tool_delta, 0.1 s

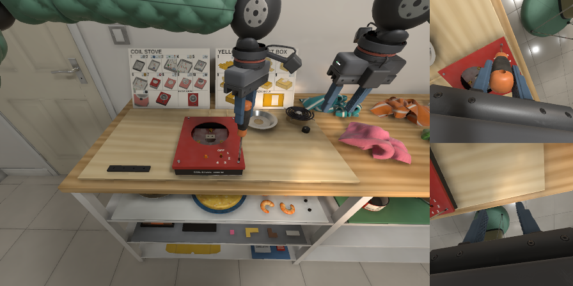R 305 212 378, 0 99 14, 100 0 -2, 50. L 73 232 370, 2 100 -2, -65 0 -76, 32. Base. Camera 476, 0 66 75, 100 0 0

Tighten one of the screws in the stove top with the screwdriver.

R500500500 L500500507500500498490 B500500500
